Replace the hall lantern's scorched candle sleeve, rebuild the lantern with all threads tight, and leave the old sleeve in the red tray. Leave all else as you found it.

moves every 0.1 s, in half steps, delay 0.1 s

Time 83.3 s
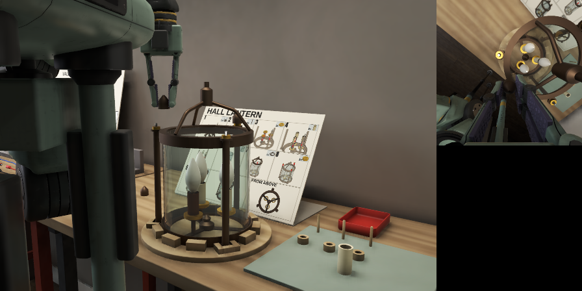C511 R472516464501600500600499501023e394500475

R490542622502536501500e488534516
R488548622502538499500e492540521
R483554620502538499500e487536514
R479556614502536499500e484520501
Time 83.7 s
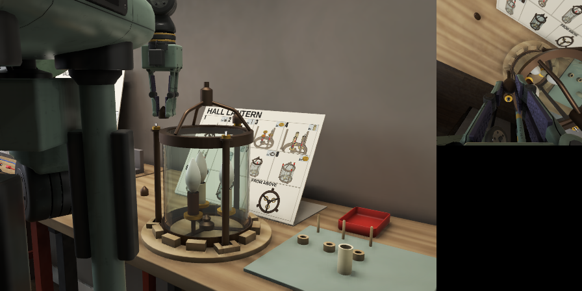C511 R469524489500600499597500475023e391507478

R474564610504536499500e481510493
R471570606504536499500e485528504
R470580598502536499500e485530506
R472590589502536499500e488534508
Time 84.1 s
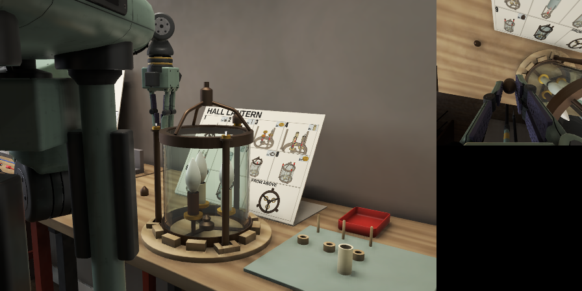C511 R464537511500600499587499451023e388511478

R473600579504536501500e486544510
R476610567502538499500e485538506
R480618554502538499500e485540506
R485618540502536499500
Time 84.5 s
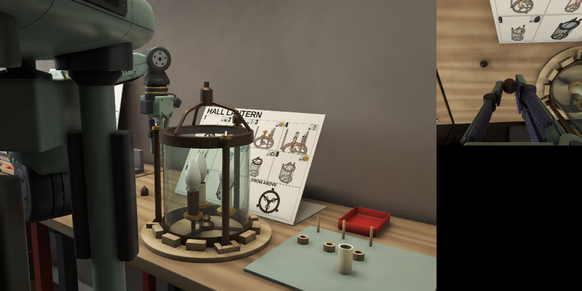C511 R459557528500600499572499430023e386519481

R491618526502534499500
R494606514502530499500
R498580507502522499500
R499550502502512499500
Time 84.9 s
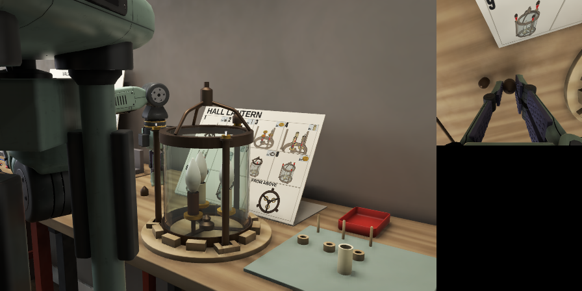C511 R457581534500600500553500415023e383531482

R500530500
R499520498
R500510500
hold
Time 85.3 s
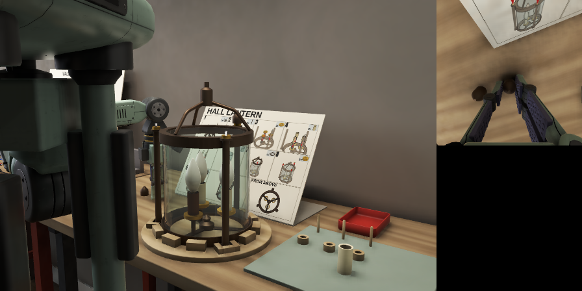C511 R457589534500600501548500412023e382535483

hold
R500502500498500501515
hold
R500500500500500500500
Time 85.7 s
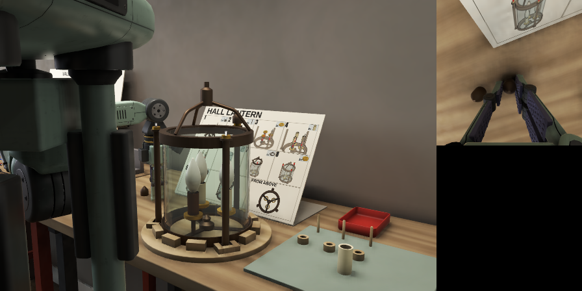C511 R457589534500600500548500412025e382535483

hold
hold
hold
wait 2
R500478500
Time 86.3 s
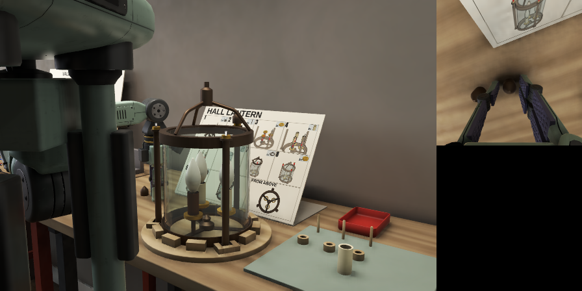C511 R457589534500600500548500412038e382535483

R502458499500502500503
R507450494500516500500
R514452485500534500500
R528438473500562500500
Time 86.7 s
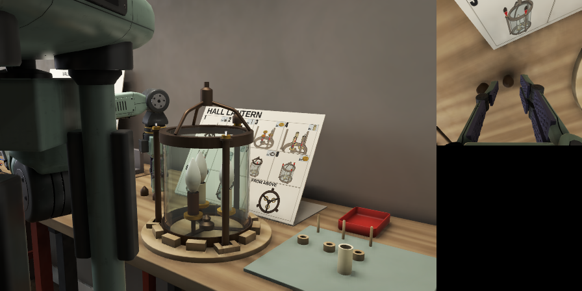C511 R457581533500600500542500409041e383532483

R540420459500586500500
R549412452500600500500e525446501
R550412450501602502500e532444503
R549412452499602502500e536460508
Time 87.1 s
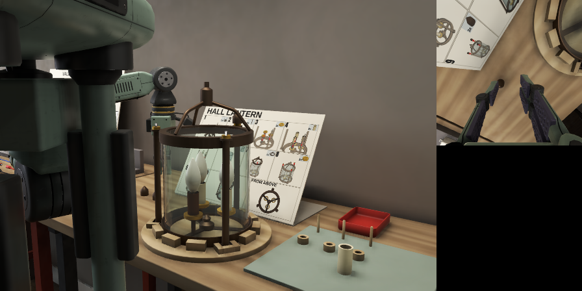C511 R466565525500600501482501402041e386525483

R551412452498602501500
R551416452498600501500e541456505
R551416452500600500500e545452504
R554414451500602500500e553464511
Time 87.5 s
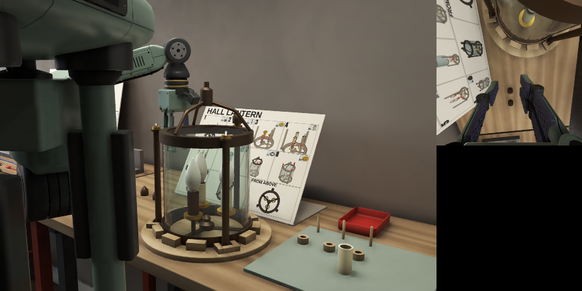C511 R476547515500600501421500438041e394516485

R558416450498604501500
R560420449498604501500
R561424451500602500500e569468509
R566432449500600500500e569452494
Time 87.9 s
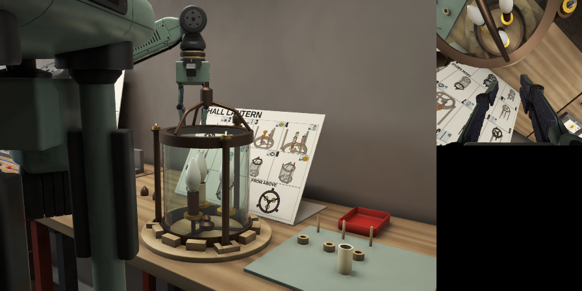C511 R488530504500600500400500508041e407510488

R577440448500602500500e574446489
R589462455500602500500e584462496
R595480468500596500500e588478501
R580494483500576500500e576492503
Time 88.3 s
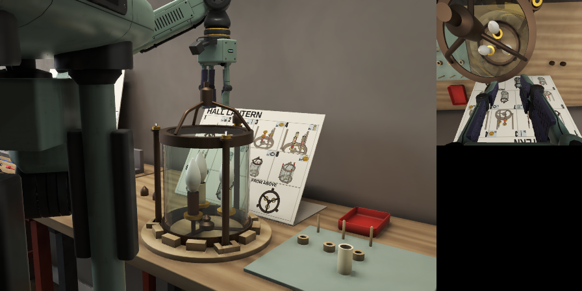C511 R504519494500600500431500572041e422501486

R557498494500552500500e552496499
R527500500499526498500
hold
hold
